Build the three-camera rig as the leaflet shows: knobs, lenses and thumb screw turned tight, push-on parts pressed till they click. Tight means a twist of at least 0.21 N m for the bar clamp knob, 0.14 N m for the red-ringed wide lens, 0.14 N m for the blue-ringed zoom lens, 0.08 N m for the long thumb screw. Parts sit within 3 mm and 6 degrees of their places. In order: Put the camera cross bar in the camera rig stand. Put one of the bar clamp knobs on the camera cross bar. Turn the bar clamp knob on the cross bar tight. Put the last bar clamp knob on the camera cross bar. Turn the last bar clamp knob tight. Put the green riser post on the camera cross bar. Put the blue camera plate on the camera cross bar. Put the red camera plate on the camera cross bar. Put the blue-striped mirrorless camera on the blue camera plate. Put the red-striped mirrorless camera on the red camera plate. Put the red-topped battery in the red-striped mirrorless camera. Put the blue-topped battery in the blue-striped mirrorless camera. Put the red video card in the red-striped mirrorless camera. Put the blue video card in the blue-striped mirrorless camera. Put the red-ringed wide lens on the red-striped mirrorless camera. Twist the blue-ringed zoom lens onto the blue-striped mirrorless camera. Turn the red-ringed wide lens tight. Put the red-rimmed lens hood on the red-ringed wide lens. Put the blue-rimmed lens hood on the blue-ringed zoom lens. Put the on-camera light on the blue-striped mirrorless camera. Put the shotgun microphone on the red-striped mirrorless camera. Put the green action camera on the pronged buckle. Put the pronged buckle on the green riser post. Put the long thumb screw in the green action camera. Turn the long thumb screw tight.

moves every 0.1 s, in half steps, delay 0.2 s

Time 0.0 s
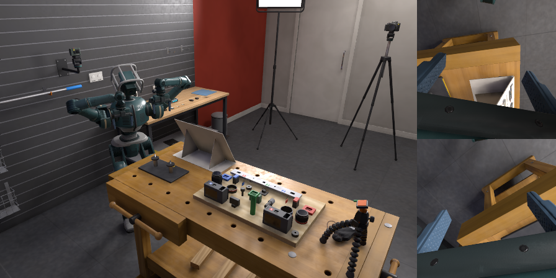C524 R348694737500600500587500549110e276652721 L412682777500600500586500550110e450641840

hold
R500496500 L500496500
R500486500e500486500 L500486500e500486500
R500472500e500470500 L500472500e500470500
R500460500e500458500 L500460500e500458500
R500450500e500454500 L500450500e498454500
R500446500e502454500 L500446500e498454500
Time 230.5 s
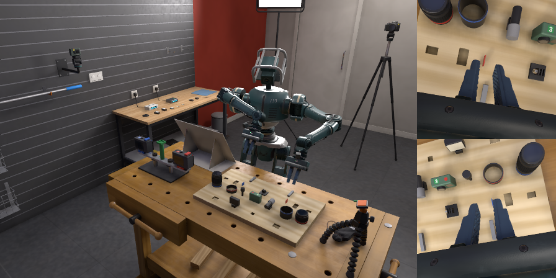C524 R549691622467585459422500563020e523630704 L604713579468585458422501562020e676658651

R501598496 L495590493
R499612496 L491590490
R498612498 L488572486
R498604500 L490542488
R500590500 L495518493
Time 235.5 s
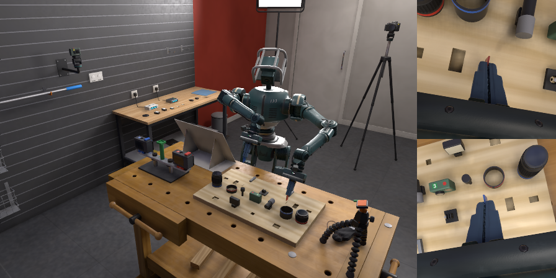C524 R546692619466585459422500563001e524632703 L601727576468585458422501562001e671665650

R439460514500494500500 L415444549500488500500
R412482520500492500500 L412446553500486500500
R398496526500490500500 L413444551500486500500
R392502529500488500500e416494553 L413444549500488500500
R390500529500488500500 L413444551500488500500
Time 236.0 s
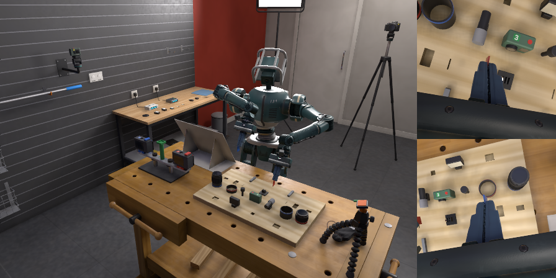C524 R535679622468585458420500560001e515627709 L582711587472585455416501554001e662656648

R388500528500488500500 L413444551500486500500
R390502529502490500500 L415448549500486500500
R392500527502490500500 L415446549500488500500
R390500529500490500500 L415444549500488500500
R390500529500488500500 L417446549500488500500
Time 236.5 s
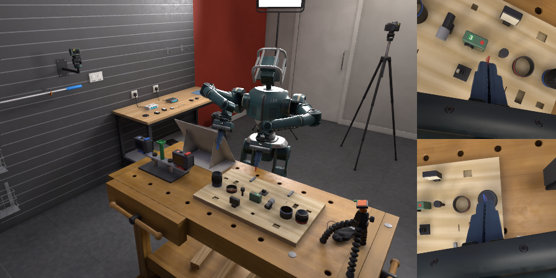C524 R507679629473585455414500551001e495628723 L559697599477585452410500543001e643648648

R388500530500488500500 L424452546500488500500
R392500527500490500500e466518547 L446466532500492500500
R392500527500490502500e471518542 L469480517500496500500
R394498527500488502500e476518537 L489492506
R396498528500490500500
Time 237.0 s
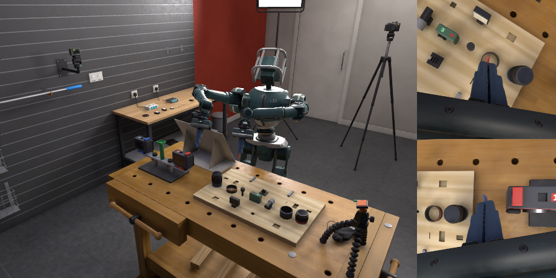C524 R477679636477585453409500543001e482633736 L539684610482585450406500534001e622641654

R415500523500492500500
R445500513500494500500
R473500506
hold
hold
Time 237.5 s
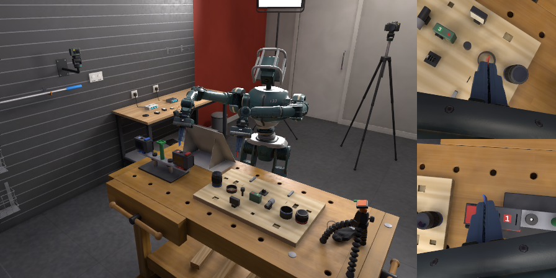C524 R454679642481585451406500535001e477638743 L537683611482585450406500534001e620641655

R500500500
hold
hold
L498500500
hold
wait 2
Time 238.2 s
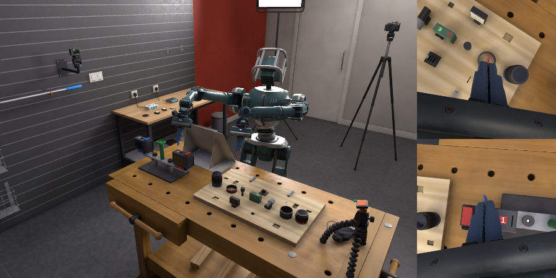C524 R453679642481585451406499535001e477638743 L537683611482585450406500534001e620641655

hold
B501497497
B502491491
B503485485
B504479480
B505474475
B506470470
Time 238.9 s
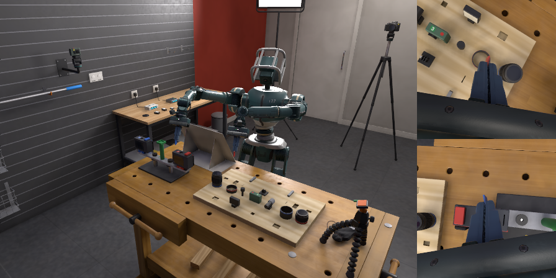C524 R448679646480585451407499537001e474638746 L531683613481585450407500536001e614641655

B506467466
B506464464
B507463463
B507463463
B507463463
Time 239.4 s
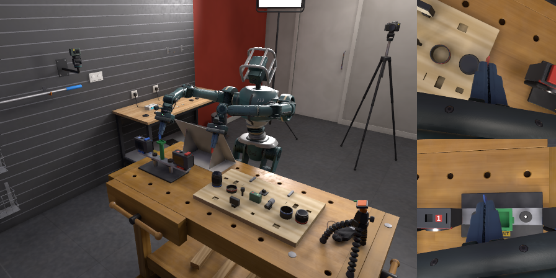C524 R421679668475585454412499547001e458638765 L500683626476585453411500546001e587641659

B506465465
B506469468
B505473472
B504477477
B503483483
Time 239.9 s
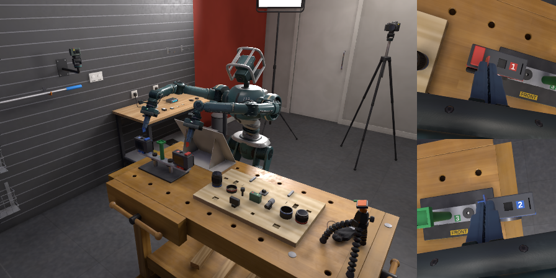C524 R390679701469585458419500559001e439638792 L463683648470585456418501558001e552641669

B503488488
hold
hold
hold
hold
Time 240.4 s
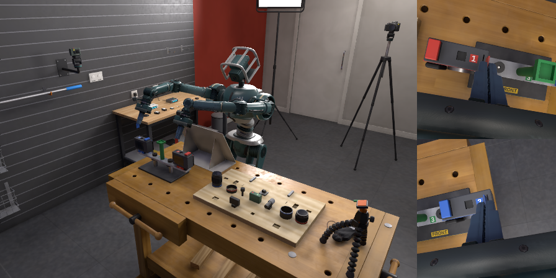C524 R381679712467585459422500562001e435638800 L451683656468585458421501561001e543641672

hold
hold
hold
hold
R497514495 L495514493
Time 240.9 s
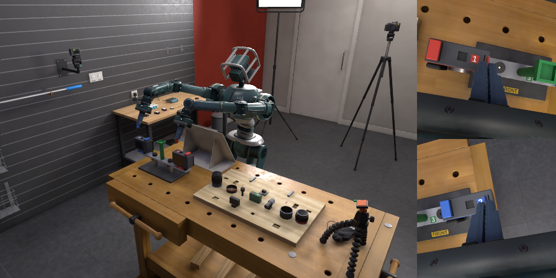C524 R381679712467585459422499562001e435638799 L451683656468585458421500561001e543641672

R493532491 L490530488
R490554486 L490548486
R490564486500498500500 L491550490
R493554493 L497536495
R498530498
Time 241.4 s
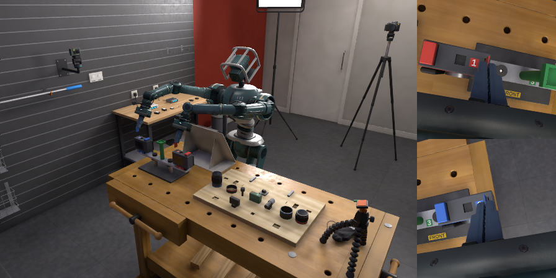C524 R380687710467585459422499562001e435641798 L450690653468585458421501561001e542644672

R500512500
hold
hold
hold
R500500500 L500502500
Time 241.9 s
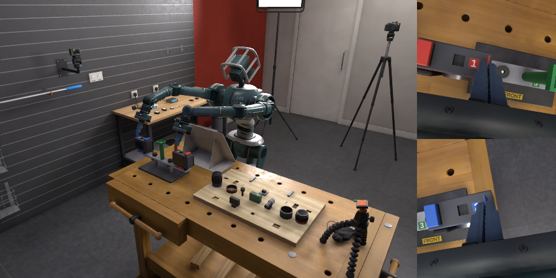C524 R379693709467585459421499562001e434644796 L450693653468585458421500561001e542646672

R500504500 L500506500500498500500
R500512500 L500512500
R500516500 L498516500
R500512500 L500512500
hold
hold
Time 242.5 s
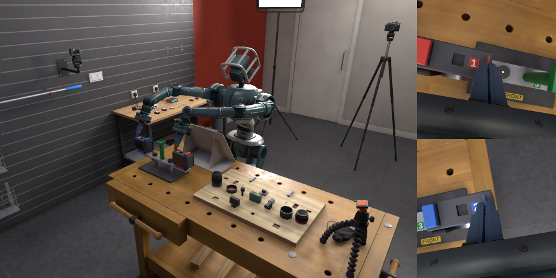C524 R379695709467585459421499561001e434645796 L449695653468585458421500561001e542647672

R500502500
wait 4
L500502498
R502502500
hold
hold
R500512500 L500512498
R500520500 L500520498
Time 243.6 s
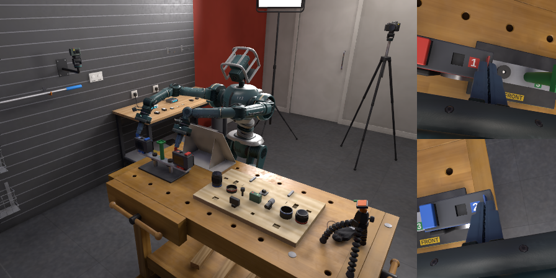C524 R379696709467585459421499562001e434645797 L450696653468585458421500561001e542648672

R500526498 L501526496
R500522498 L501522496
R498520498 L499520496
hold
hold
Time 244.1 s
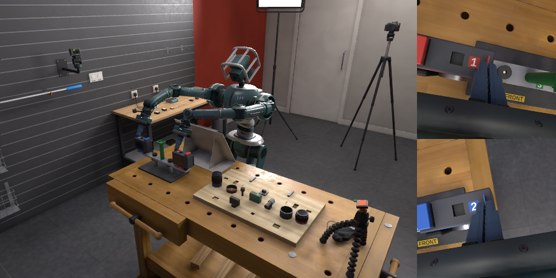C524 R379699709466584458421499562001e434647796 L450698653467584457421500561001e542649672

R500506498 L501510496
R502502500 L500506498
L501512496
L499520496
L499524494
R500502498500500498515
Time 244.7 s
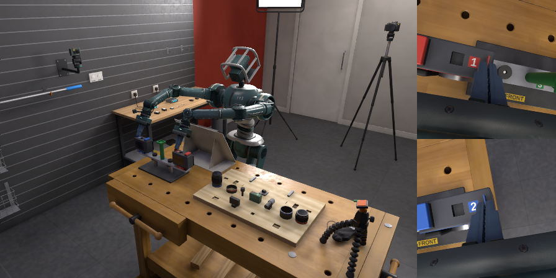C524 R379699709467585458421499562001e434647797 L450698653467584458421500561001e542649672

L499516494
hold
hold
R498498500
R503488505
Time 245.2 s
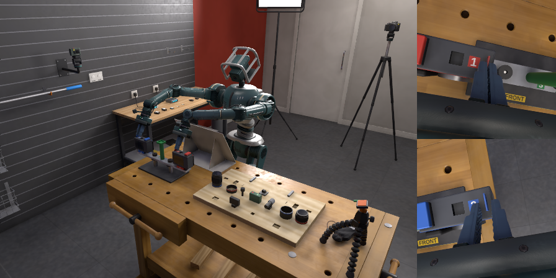C524 R380699709467585458421500562016e434647797 L449699653467584458421500561001e542650672

R513478510502500498540
R535476512507502495540
R560484508512506490540
R585508500519510481540
R601532488524514476538e508480465
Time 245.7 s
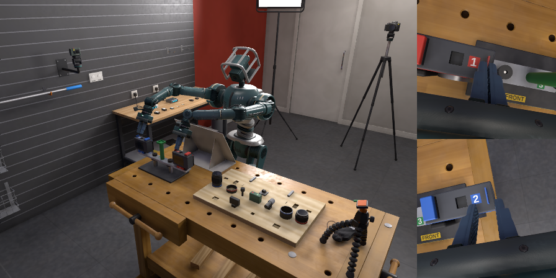C524 R383695711468586460422500562029e434644799 L449699653467584458421500561001e542649672

R608544483527516474500e510484451
R612546482527516472500
R612544484527514472500
R608542485527514472500
R596538485524512476500
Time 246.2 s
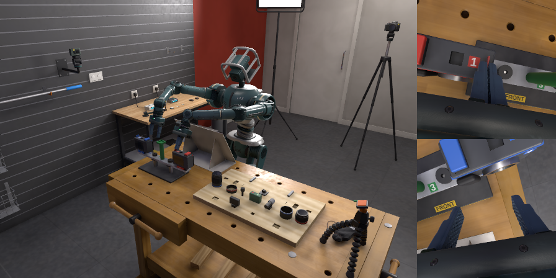C524 R409701710483597481430501571074e436640792 L449699653467584458421500561001e542650672

R575530488517510481500
R542516493510506487500
hold
R499502496
hold
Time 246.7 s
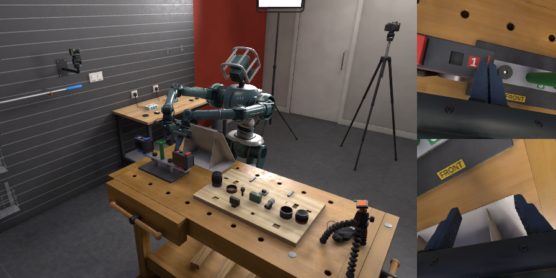C524 R431709708500600500437500578076e439642780 L449699653467584458421500561001e542650672

hold
L501510496
L502504498500500498515
L502502498
hold
hold
